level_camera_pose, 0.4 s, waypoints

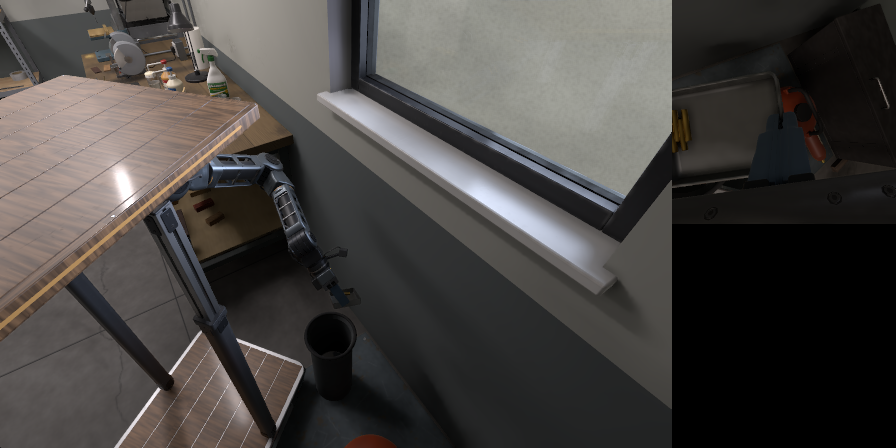R 2 903 613, 54 73 -43, 16 -59 -79, 2. Camera 1669, -2 68 73, 100 2 0
R500726403554573457516441421002

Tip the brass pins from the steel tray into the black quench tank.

R494746405561554441515420442000
